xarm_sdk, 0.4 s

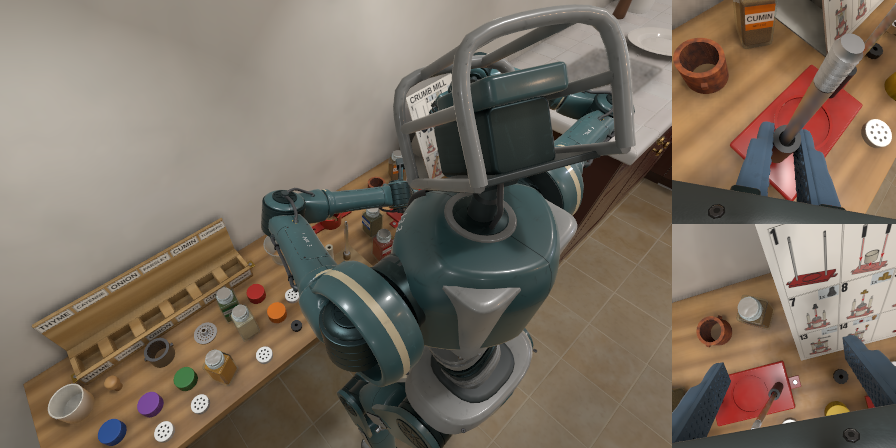R 424 -425 252, 42 -2 -91, -5 -100 0, 95. L 365 -248 100, 36 -60 -72, -86 -52 0, 18. Base. Camera -134 387 905, 52 -39 -76, -64 -77 -4
right.set_servo_cartesian([424.0, -424.6, 251.6, -179.8, -25.0, -2.9])
right.set_gripper_position(738)
left.set_servo_cartesian([364.8, -248.1, 100.2, -179.8, -44.3, -59.0])
left.set_gripper_position(141)
base.move(0.0, 0.0, 0.0)

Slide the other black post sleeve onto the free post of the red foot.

right.set_servo_cartesian([424.0, -424.5, 251.8, -179.8, -25.0, -2.9])
left.set_servo_cartesian([364.1, -247.0, 54.3, -179.9, -44.2, -59.0])
left.set_gripper_position(99)
base.move(-0.1, 0.1, 0.0)
